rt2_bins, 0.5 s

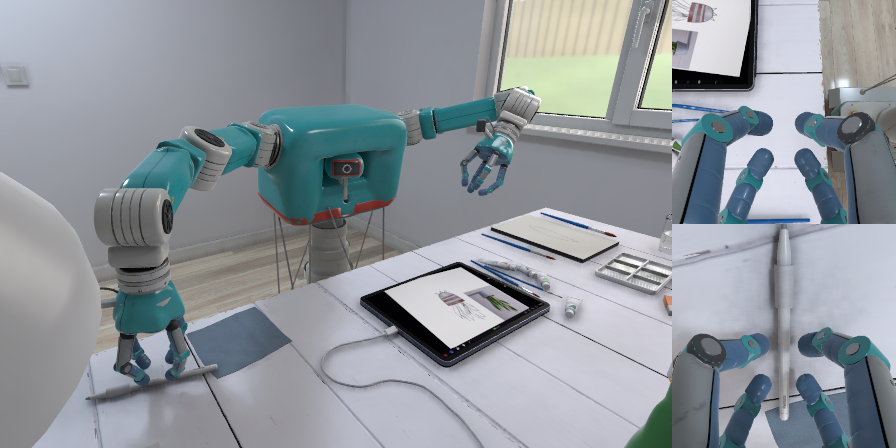R 554 -638 31, -1 -4 -100, -54 84 -2, 32, tips 0 -23 123, 23 0 123, 0 22 123, -23 0 123. L 496 78 158, 0 -61 -79, -72 -55 43, 27, tips 0 20 123, 20 0 123, 0 -20 123, -21 0 123. Camera 1047 -682 403, -77 53 -36, 56 83 0

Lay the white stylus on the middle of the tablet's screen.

0 128 129 119 128 127 128 190 128 128 128 128 128 128 128 128 128 128 128 128 128 128 128 128 128 128 201 128 128 128 128 128 128 128 128 128 128 128 128
